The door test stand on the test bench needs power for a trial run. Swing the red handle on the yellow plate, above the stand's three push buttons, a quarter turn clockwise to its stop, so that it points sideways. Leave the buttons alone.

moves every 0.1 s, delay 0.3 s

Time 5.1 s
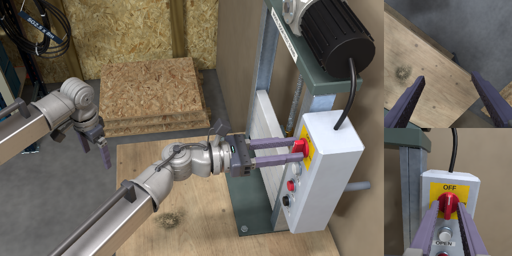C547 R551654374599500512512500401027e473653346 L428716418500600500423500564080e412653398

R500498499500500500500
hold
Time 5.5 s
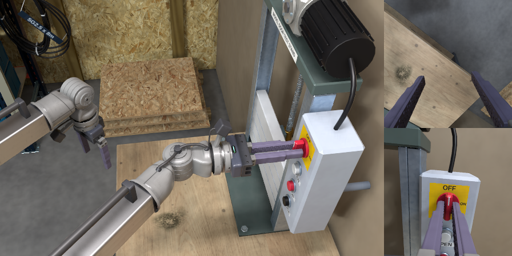C547 R551654374599500512512500401011e473653346 L428716418500600500423500564080e412653398

R500499499511500501500
R500499499525500503500
R500499499542500505500
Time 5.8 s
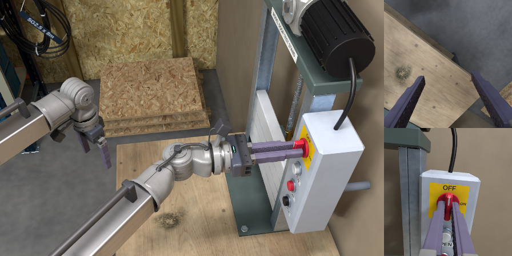C547 R551654374599500512512500401011e473653346 L428716418500600500423500564080e412653398

R500499499553500507500
R500499499560500508500
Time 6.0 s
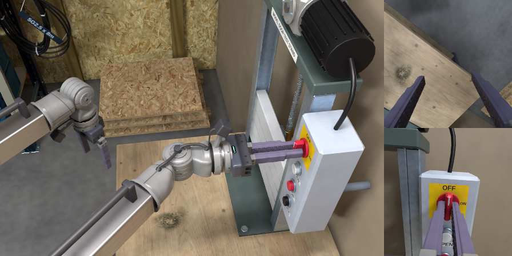C547 R551654374599500512512503401011e473653346 L428716418500600500423500564080e412653398

R500499499562500508500
R500499499562500508500
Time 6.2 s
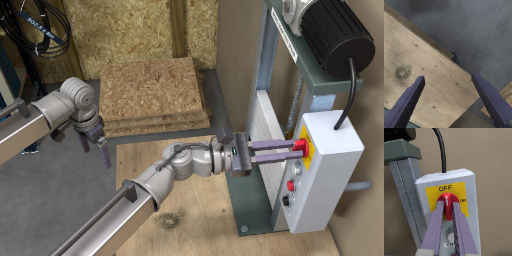C547 R551654374599500512512533406015e473653346 L428716418500600500423500564080e412653398

R500499499558500507500
R500499499548500506500
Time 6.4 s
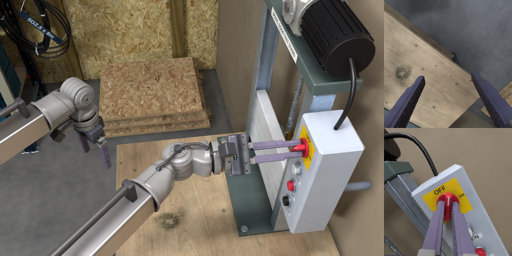C547 R551654374599500512510558419012e473653346 L428716418500600500423500564080e412653398

R500499499536500505500
R500499499523500503500
